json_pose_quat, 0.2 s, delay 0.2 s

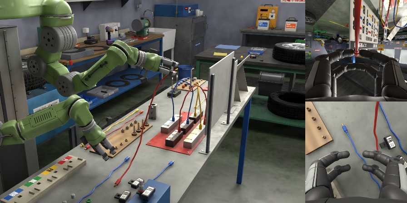R 359 114 87, 21 39 -89, 88 -47 0, 27, tips 19 -21 131, 18 22 131, -18 22 130, -18 -22 131. L 542 365 410, 62 72 -32, -76 65 0, 9, tips 18 13 131, 18 -12 131, -18 -6 129, -18 5 129. Base. Camera 1041 -819 720, -43 84 -34, 89 46 1
{"right": {"position": [0.359, 0.114, 0.087], "rotation": [0.116, -0.834, -0.502, -0.198], "gripper": 0.027, "thumb": [0.019, -0.021, 0.131], "index": [0.018, 0.022, 0.131], "middle": [-0.018, 0.022, 0.130], "ring": [-0.018, -0.022, 0.131]}, "left": {"position": [0.542, 0.365, 0.410], "rotation": [0.531, -0.338, 0.738, 0.243], "gripper": 0.009, "thumb": [0.018, 0.013, 0.131], "index": [0.018, -0.012, 0.131], "middle": [-0.018, -0.006, 0.129], "ring": [-0.018, 0.005, 0.129]}, "base": [0.000, 0.000, 0.000]}

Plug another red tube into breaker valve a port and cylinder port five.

{"right": {"position": [0.360, 0.145, 0.082], "rotation": [0.128, -0.824, -0.510, -0.212], "thumb": [0.018, -0.022, 0.130], "middle": [-0.018, 0.023, 0.130]}, "left": {"position": [0.554, 0.375, 0.470], "rotation": [0.562, -0.294, 0.740, 0.222], "gripper": 0.000, "thumb": [0.019, 0.004, 0.125], "index": [0.018, 0.003, 0.122], "middle": [-0.018, 0.006, 0.122], "ring": [-0.018, -0.007, 0.121]}}
